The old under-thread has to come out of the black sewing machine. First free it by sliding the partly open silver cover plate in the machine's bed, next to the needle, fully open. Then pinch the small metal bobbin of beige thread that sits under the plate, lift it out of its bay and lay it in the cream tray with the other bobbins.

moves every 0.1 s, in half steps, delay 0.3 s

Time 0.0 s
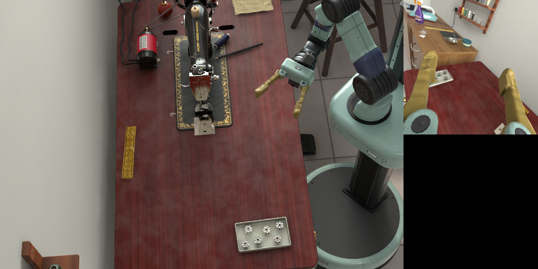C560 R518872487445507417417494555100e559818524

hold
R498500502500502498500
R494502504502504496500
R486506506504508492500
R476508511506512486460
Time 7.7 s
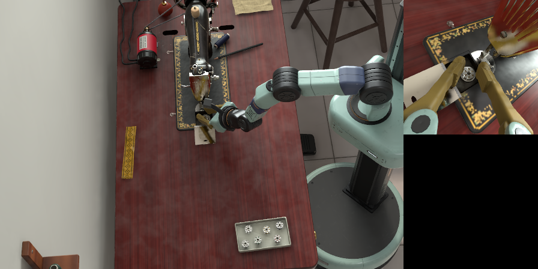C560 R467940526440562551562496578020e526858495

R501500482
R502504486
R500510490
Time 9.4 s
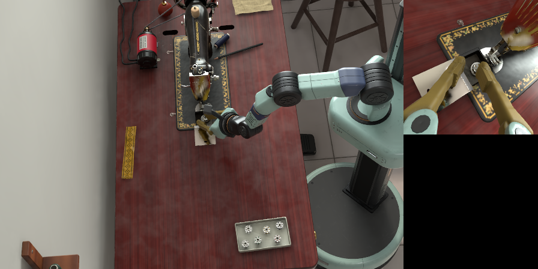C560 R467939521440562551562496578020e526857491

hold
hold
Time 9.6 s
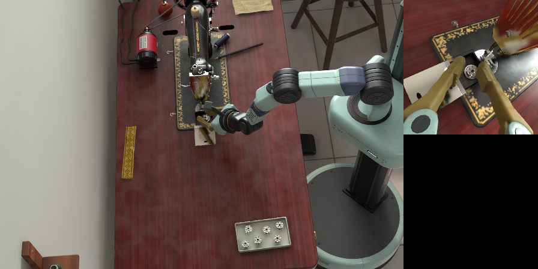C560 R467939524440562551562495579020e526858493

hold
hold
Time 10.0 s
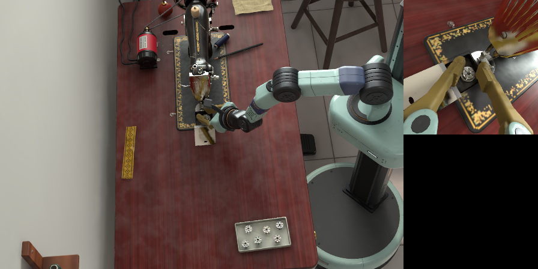C560 R467940526440562551562495579020e526858494

R498514500498500500500
R500512500
R500510500
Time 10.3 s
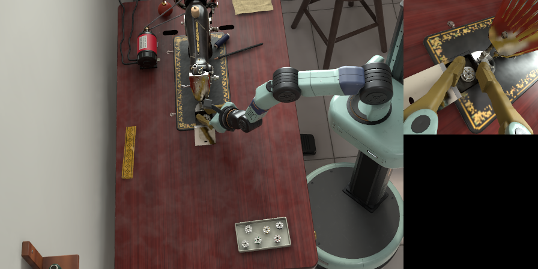C560 R467940526440562551562495579020e526859494

R500510500
R498508502
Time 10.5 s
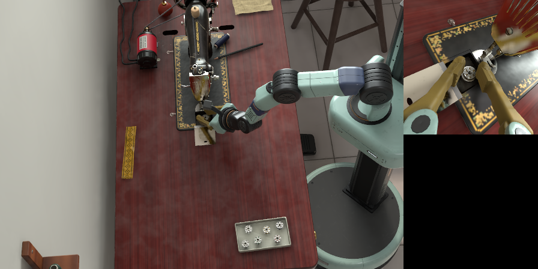C560 R467942526440562551562496579020e526860494

R496508502
hold
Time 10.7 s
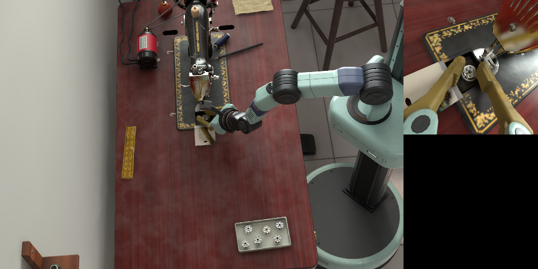C560 R467943526440562550562496579020e526861495

R496508502500500500490
hold
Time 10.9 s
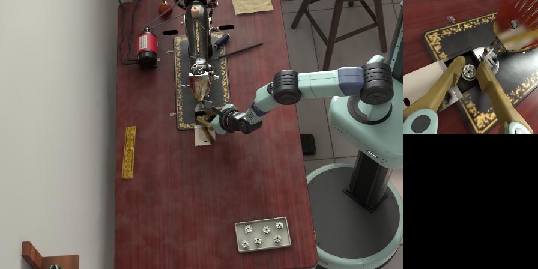C560 R467943526440562550562496579020e526862495

hold
hold
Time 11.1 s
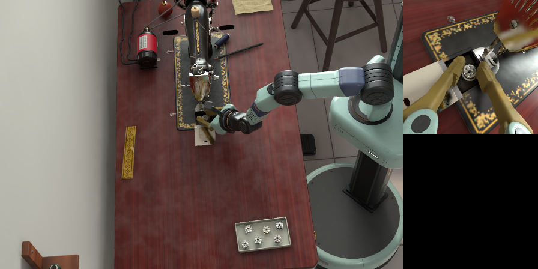C560 R467943526440562551562496579020e526862495

hold
hold
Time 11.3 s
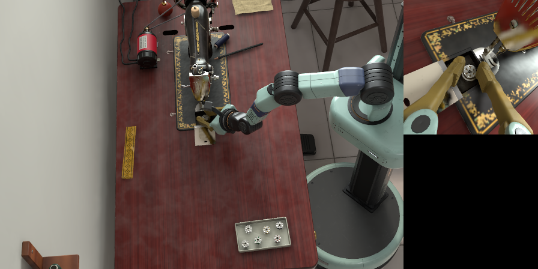C560 R467943526439561551562496579020e526862495

hold
hold
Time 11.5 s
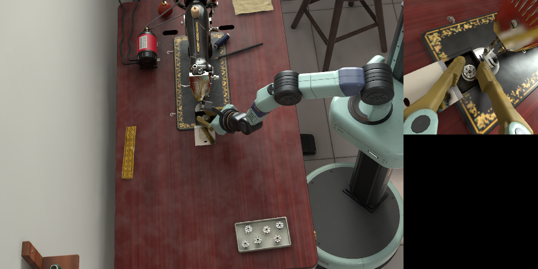C560 R467943526439561551562496579020e526862495

hold
hold
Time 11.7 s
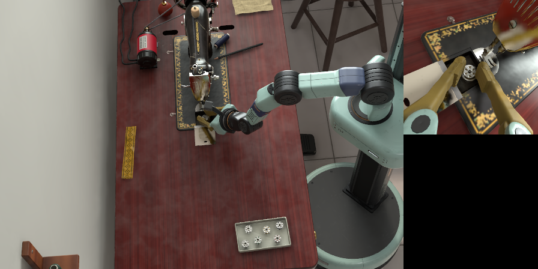C560 R467943526439561551562496579018e526862495

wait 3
R498508500
R498504500
R498502500
R500500498
R500498498
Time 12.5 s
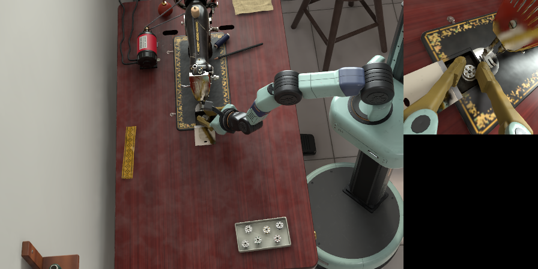C560 R467943526439561551562496579018e526862495

R500496500
R500494500
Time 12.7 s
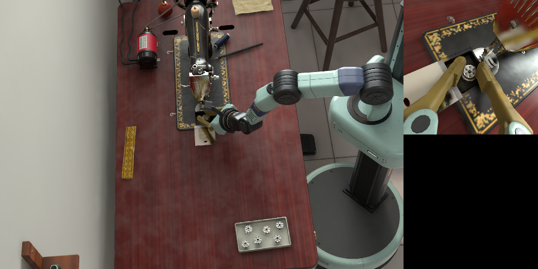C560 R467943526440562550562496579018e526862495

R500494500
R500494500
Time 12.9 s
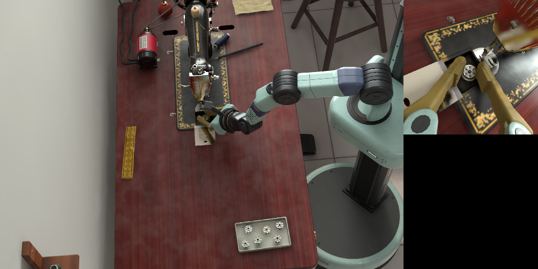C560 R467943526440562551562496579018e526862495

R500492500
R502490498
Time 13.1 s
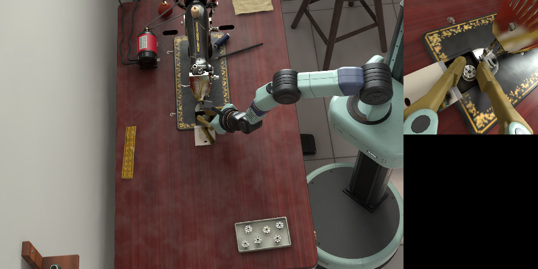C560 R467942526440562550562496579018e526861495

R502488498
R502492498
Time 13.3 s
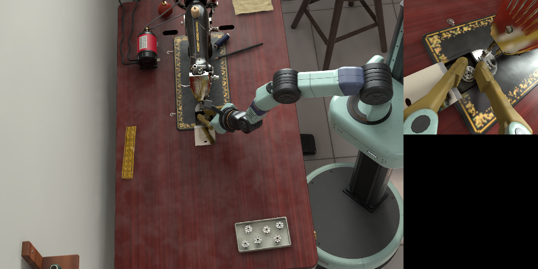C560 R467941526439561551562496579010e526860494

hold
hold
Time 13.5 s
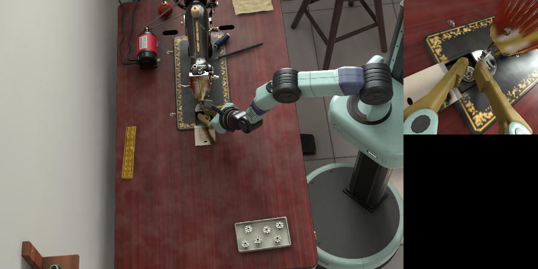C560 R467941526440562551562496579010e526859494

R498500502500500500511
R496502502
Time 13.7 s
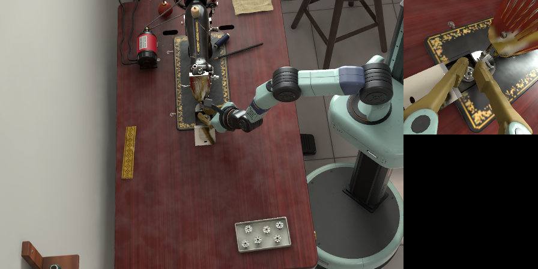C560 R467940525440562551562496579010e526858494

hold
hold
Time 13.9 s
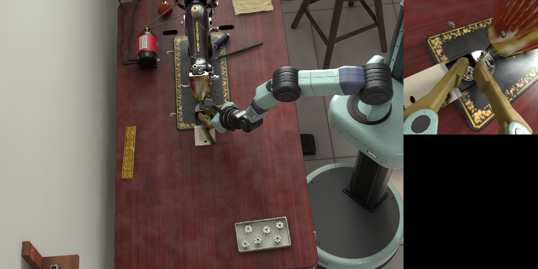C560 R467940525440562550562496579010e526858494

hold
hold
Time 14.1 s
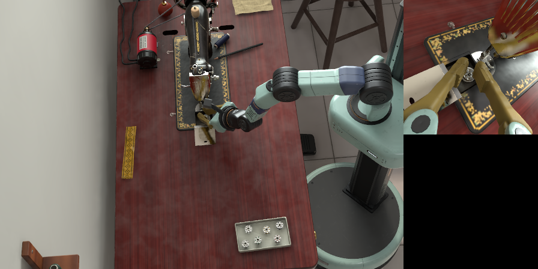C560 R467940526440562550562496579016e526858495

hold
R500506500
R500512500
R500514500
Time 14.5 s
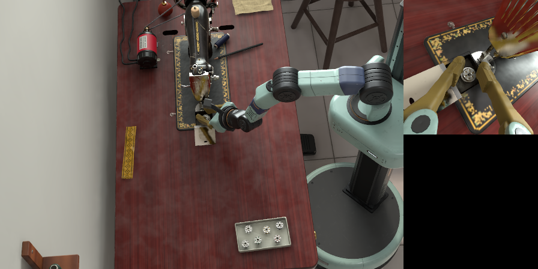C560 R467940526440562551562496579021e526858495

R500512500
R500510500
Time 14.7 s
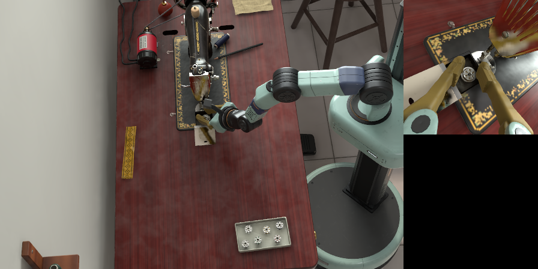C560 R467941526440562551562496579021e526859495

R500510502500500498500
R498508502
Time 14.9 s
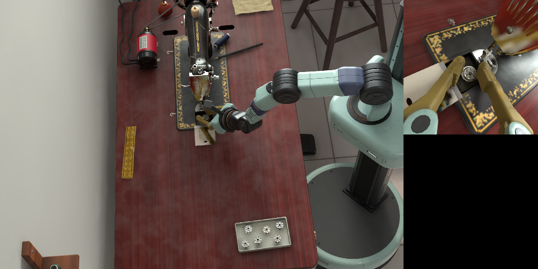C560 R467942526440562551562496579021e526860495

R498508502
R496508502500500500500
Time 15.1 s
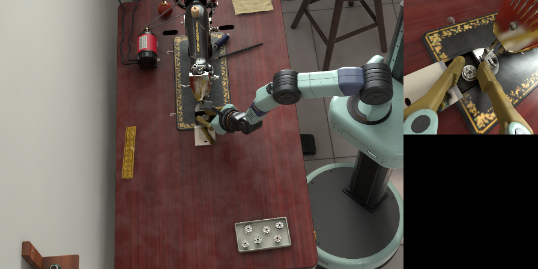C560 R467943526440562551562496579021e526861495

hold
hold
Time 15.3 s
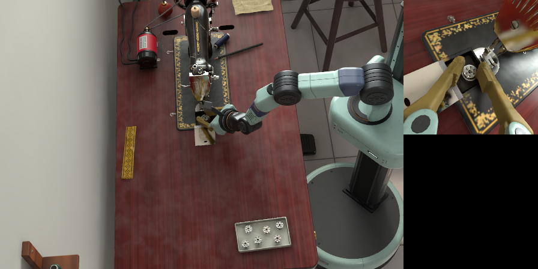C560 R467943526440562551562495579021e526862495

R496508502500500500490
hold
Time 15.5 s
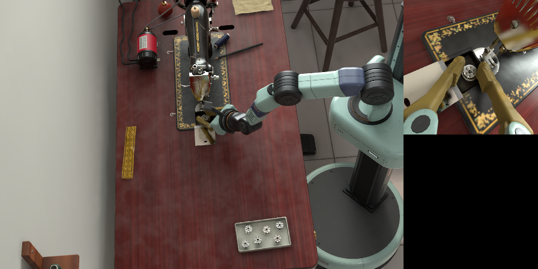C560 R467943526440562551562495578021e526862494

hold
hold
hold
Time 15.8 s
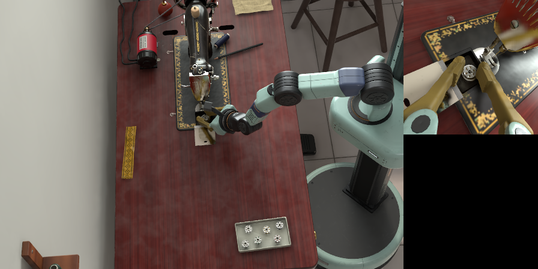C560 R467943526440561551562495578021e526863494

hold
hold
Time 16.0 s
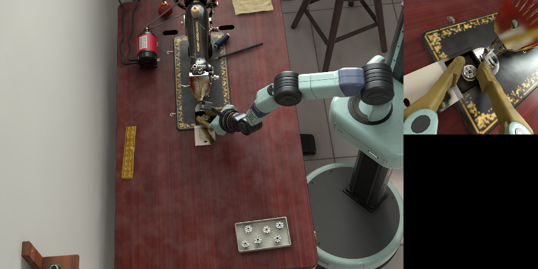C560 R467943526440561551562495578021e526863494

hold
R498510502
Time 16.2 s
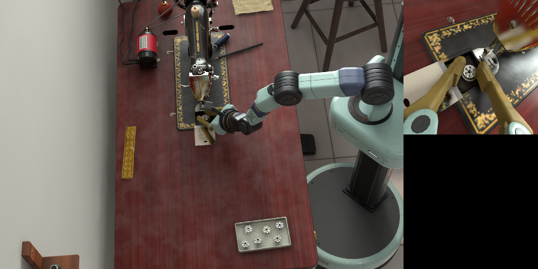C560 R467943526440561551562496578018e526863494

hold
hold
R498508502
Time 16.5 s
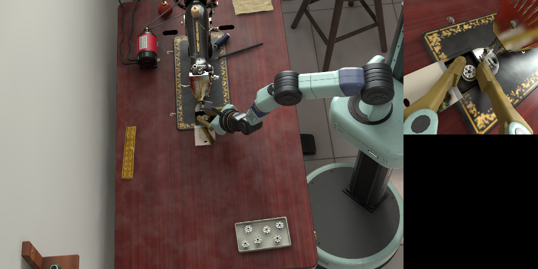C560 R467943526439561551562496578018e526863494

R500504500
R500502500
R500500500
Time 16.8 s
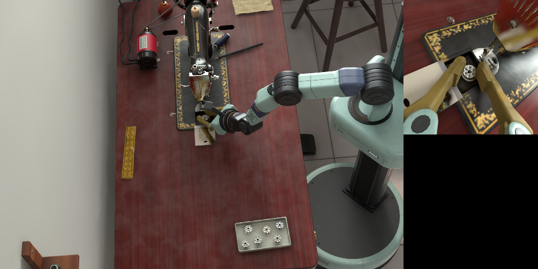C560 R467943526439561551562496578018e526863494

R500498500
R500496500
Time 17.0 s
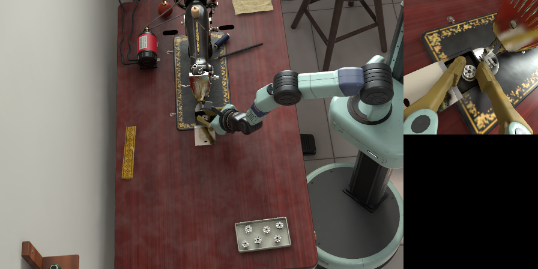C560 R467943526440561551562496578018e526862494

R500496500
R500494500
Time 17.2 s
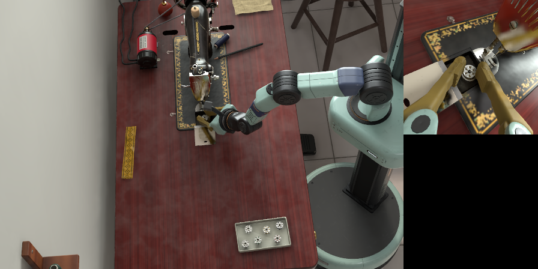C560 R467943526440562551562495578018e526862494

R500494500
R502492500
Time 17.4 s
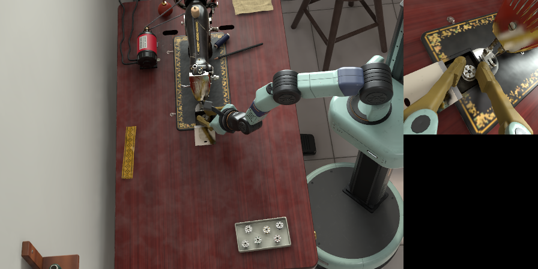C560 R467943526440562551562495578018e526861494

R502488498
R504482496
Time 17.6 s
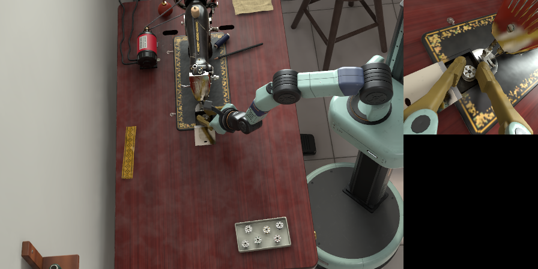C560 R467942526440562551562495578018e526861494

R504476496
R506474496
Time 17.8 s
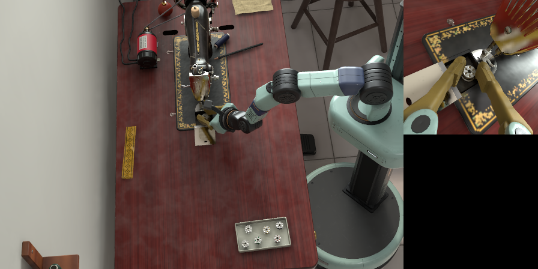C560 R467941526440562551562495578018e526860494

R504480496
R502486498
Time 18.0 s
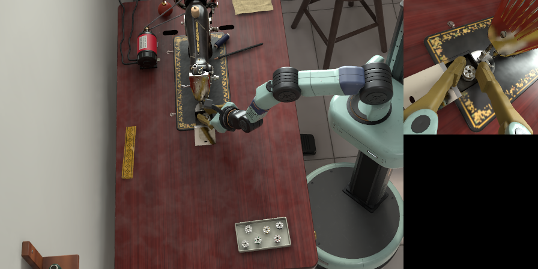C560 R467939525440562551562495579018e526858494

hold
hold
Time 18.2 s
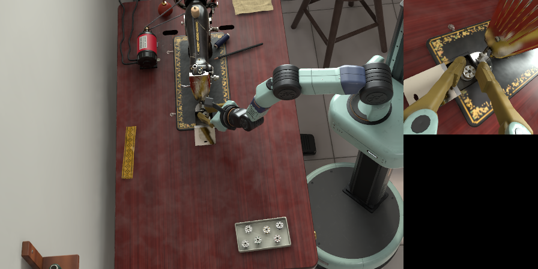C560 R468936525440562551562495579018e526855494

hold
R504496490
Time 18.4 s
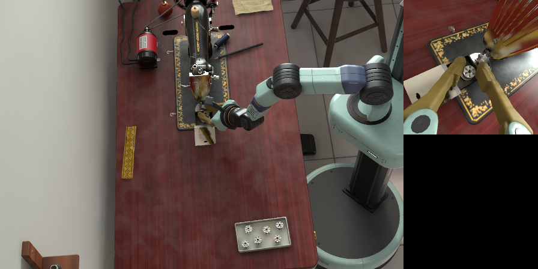C560 R468935525440562551562495579018e526853494

R509492476
R519482455
R526476435
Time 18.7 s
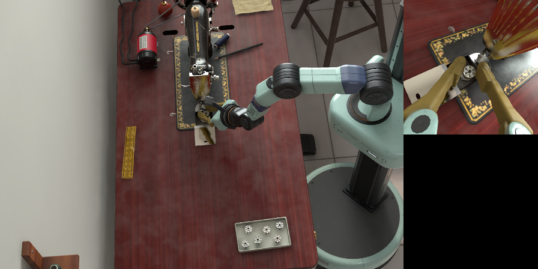C560 R468935525440562551562495578018e526853494

R532472417500496498500
R535472407500494498500
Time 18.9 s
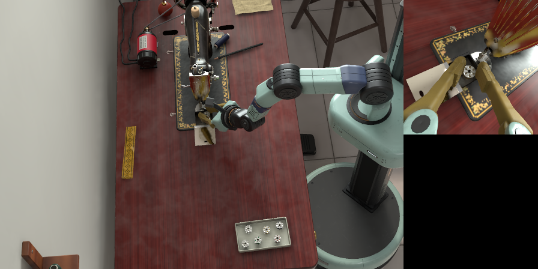C560 R469934522440561551562495578018e526852492

R537478403502490498500
R537484401504486500500
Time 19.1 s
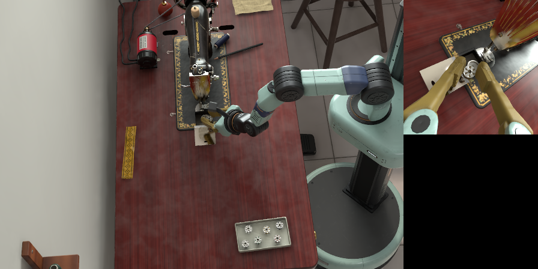C560 R471932516440561551562496579018e527848487

R537490399504480498500
R537494397504476498500
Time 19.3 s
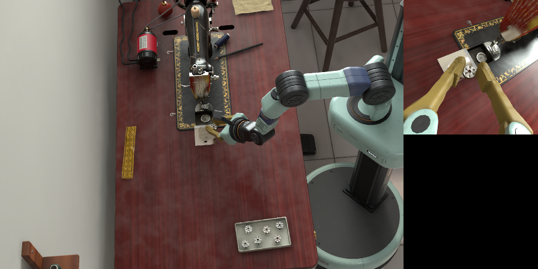C560 R475929507439562550560495580018e528844481

R539498397504474498500
R539500397506472498500
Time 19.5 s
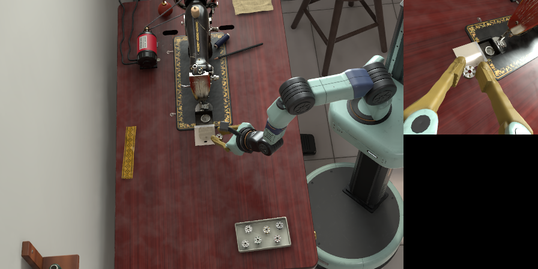C560 R479927496437561548556494582018e531842474

R539502397506470496500
R539504397506470496500
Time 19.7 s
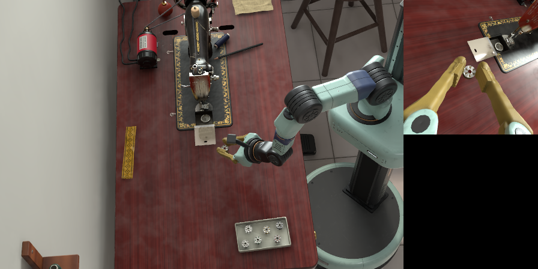C560 R483926486433561544549492587018e535841467

R537506395506470498500
R537510395506468498500
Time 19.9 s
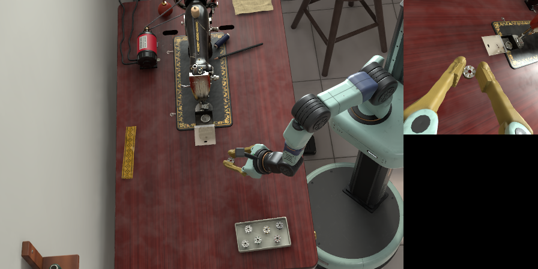C560 R487926475430560538541490591018e539841460

R537516397506466496500
R537522399506464496500
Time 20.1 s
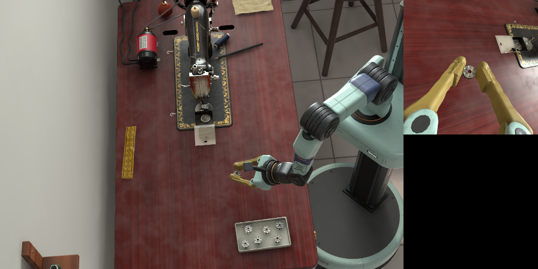C560 R491926465427560532531487594018e543841455

R533526407506466496500
R530528421506470498500
